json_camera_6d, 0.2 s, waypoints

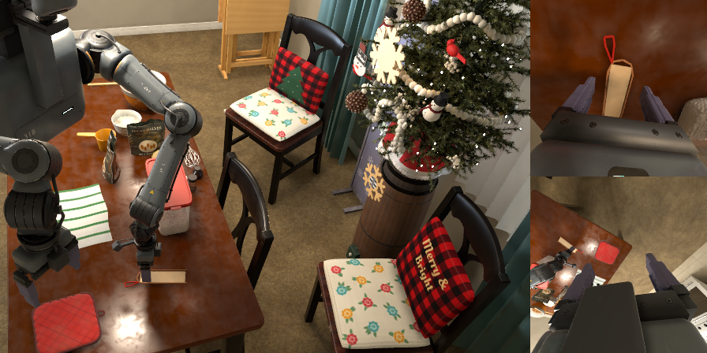R -415 204 995, -11 72 68, -49 56 -67, 94. L -387 300 1676, -11 72 69, -7 -70 71, 80. Base. Camera 1467, 11 -72 -68
{"right": {"position": [-0.415, 0.204, 0.995], "rotation": [0.863, 0.410, -0.295, -0.493, 0.558, -0.668], "gripper": 0.094}, "left": {"position": [-0.387, 0.300, 1.676], "rotation": [-0.991, -0.029, -0.127, -0.071, -0.696, 0.714], "gripper": 0.080}, "base": [0.000, 0.000, 0.000]}

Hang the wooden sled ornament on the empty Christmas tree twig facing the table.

{"right": {"position": [-0.415, 0.204, 0.995], "rotation": [0.863, 0.410, -0.295, -0.493, 0.558, -0.667], "gripper": 0.094}, "left": {"position": [-0.388, 0.315, 1.687], "rotation": [-0.992, -0.029, -0.127, -0.072, -0.693, 0.717], "gripper": 0.080}, "base": [0.000, 0.000, 0.000]}
